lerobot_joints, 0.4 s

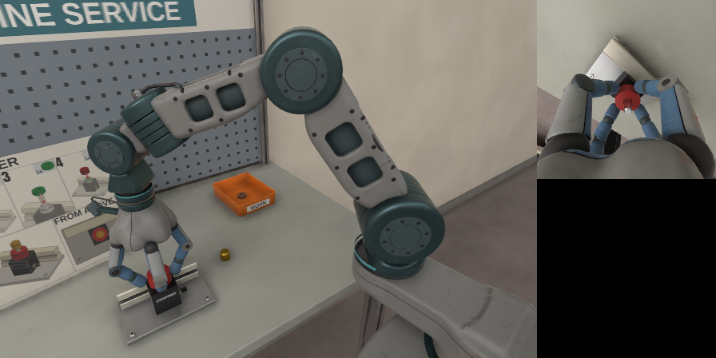R joints -8 -44 26 92 0 62 145, 481 352 88, 0 0 -100, -6 -100 0, 42, tips 0 -30 156, 31 0 158, 0 32 157, -29 0 157. Torso joints 582. Base. Camera -12 397 515, 75 -46 -47, -54 -84 -4
{"j1.pos": -8.1, "j2.pos": -43.9, "j3.pos": 26.0, "j4.pos": 92.3, "j5.pos": 0.1, "j6.pos": 61.7, "j7.pos": 145.2, "grip.pos": 26, "thumb_x.pos": 0.0, "thumb_y.pos": -29.5, "thumb_z.pos": 155.6, "index_x.pos": 31.0, "index_y.pos": 0.0, "index_z.pos": 157.5, "middle_x.pos": 0.0, "middle_y.pos": 31.8, "middle_z.pos": 157.4, "ring_x.pos": -29.4, "ring_y.pos": 0.0, "ring_z.pos": 156.7, "t1.pos": 581.9, "forward.pos": 0.0, "left.pos": 0.0, "turn_left.pos": 0.0}

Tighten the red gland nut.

{"j1.pos": -4.7, "j2.pos": -48.0, "j3.pos": 27.5, "j4.pos": 90.1, "j5.pos": -0.1, "j6.pos": 62.3, "j7.pos": 94.9, "grip.pos": 35, "thumb_x.pos": 0.0, "thumb_y.pos": -36.4, "thumb_z.pos": 156.2, "index_x.pos": 37.9, "index_y.pos": 0.0, "index_z.pos": 157.6, "middle_x.pos": 0.0, "middle_y.pos": 38.3, "middle_z.pos": 156.8, "ring_x.pos": -37.4, "ring_y.pos": 0.0, "ring_z.pos": 156.7, "t1.pos": 581.8, "forward.pos": 0.0, "left.pos": 0.0, "turn_left.pos": 0.0}
